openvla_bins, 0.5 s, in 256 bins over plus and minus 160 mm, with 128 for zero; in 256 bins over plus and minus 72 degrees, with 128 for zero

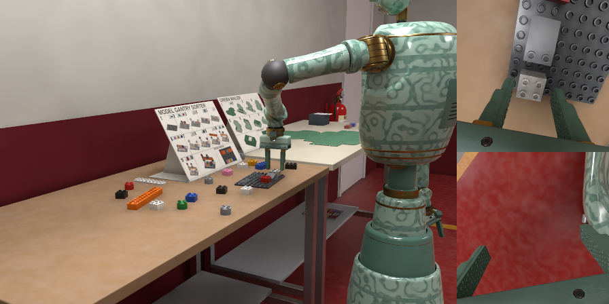R 877 378 2037, 29 95 12, -83 31 -46, 110. L 179 57 1817, 1 98 19, -91 -7 42, 45. Base. Camera 1301, -1 -98 -19

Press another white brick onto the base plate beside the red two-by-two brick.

128 128 128 128 128 128 255 79 105 185 128 147 131 105 128 128 128
